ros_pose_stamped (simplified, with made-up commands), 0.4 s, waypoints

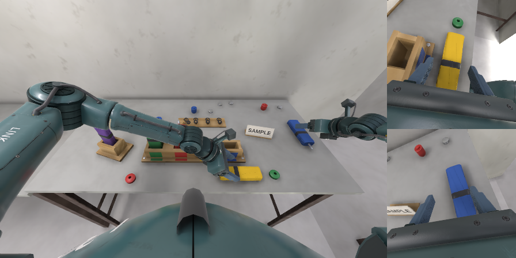R 545 -498 78, 71 0 -70, -7 -99 -8, 74. L 364 -140 58, 0 -70 -72, -100 0 0, 74. Base. Head 0 45. Camera 111 0 502, 71 0 -71, 0 -100 0
right_pose: {position: {x: 0.5447, y: -0.4981, z: 0.0783}, orientation: {x: -0.921, y: 0.046, z: -0.386, w: 0.022}}
right_gripper: {position: 0.0745}
left_pose: {position: {x: 0.3639, y: -0.1404, z: 0.0578}, orientation: {x: 0.655, y: -0.655, z: 0.267, w: 0.266}}
left_gripper: {position: 0.0740}
base: {forward: 0.0000, left: 0.0000, turn_left: 0.000}
head: {pan: -0.001, tilt: 0.786}

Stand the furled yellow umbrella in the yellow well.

right_pose: {position: {x: 0.5489, y: -0.5148, z: 0.0626}, orientation: {x: -0.924, y: 0.004, z: -0.382, w: 0.000}}
left_pose: {position: {x: 0.3637, y: -0.1403, z: 0.0587}, orientation: {x: 0.655, y: -0.655, z: 0.267, w: 0.266}}
base: {forward: 0.0000, left: 0.0001, turn_left: 0.000}
